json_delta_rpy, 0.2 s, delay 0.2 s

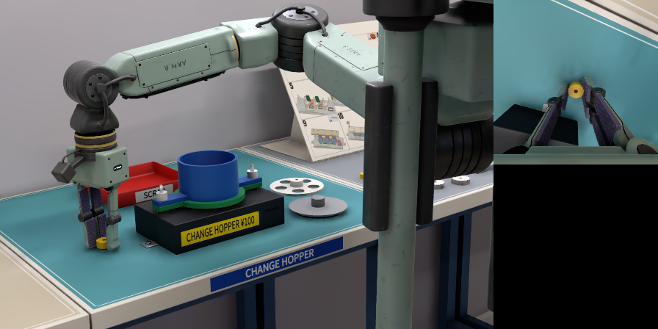R 533 419 20, 0 0 -100, 81 58 0, 24. Base. Camera -683 594 479, 91 -31 -28, -34 -94 -3

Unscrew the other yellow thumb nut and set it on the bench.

{"arm": {"grip": 0.31}}
